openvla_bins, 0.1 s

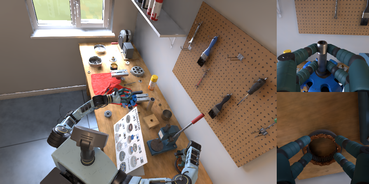R 302 488 1218, -19 66 73, -9 -75 66, 42, tips 19 -29 131, 19 29 131, -19 29 131, -19 -29 131. L -56 17 1178, 89 -19 41, 41 72 -56, 8, tips 18 11 130, 19 -13 131, -19 -14 131, -19 12 130. Base. Camera 1281, 19 -66 -72

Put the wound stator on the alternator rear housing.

128 128 128 128 128 128 97 128 128 128 128 128 128 128 128 128 128 128 128 128 128 128 128 128 128 0 128 128 128 128 128 128 128 128 128 128 128 128 128 128 128
